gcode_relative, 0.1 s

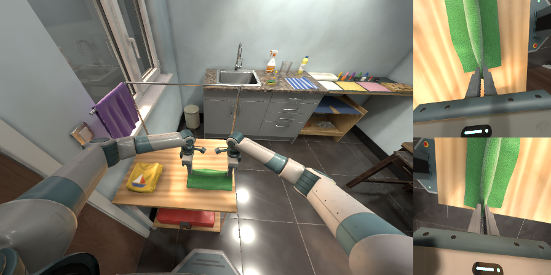R 577 -100 889, -11 0 -99, 99 0 -11, 8. L 578 138 884, -12 0 -99, -99 1 12, 8. Base. Head 4 45. Camera 138 6 1629, 70 5 -71, 7 -100 0

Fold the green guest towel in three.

T1 G91 G1 X4.6 Y-0.2 Z-6.0 A0.0 B2.0 C0.2 S5.2
T2 G91 G1 X4.6 Y-0.1 Z-6.0 A0.0 B1.7 C0.0 S4.7
